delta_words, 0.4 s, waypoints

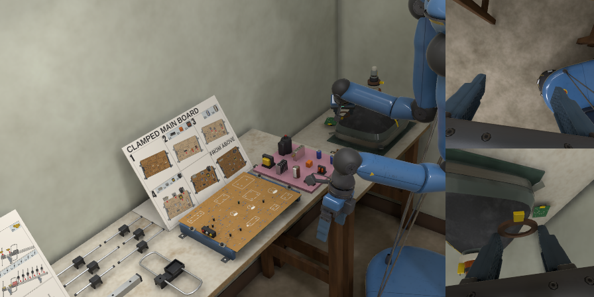R 393 989 1859, 17 76 63, -97 0 26, 51. L 194 948 1083, -20 98 -1, 63 14 76, 94. Base. Camera 1174, -6 51 86, 99 12 0

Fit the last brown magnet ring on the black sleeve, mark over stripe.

R right 29 up 89 away 55 ccw 25 close 10 L right 0 B500500500
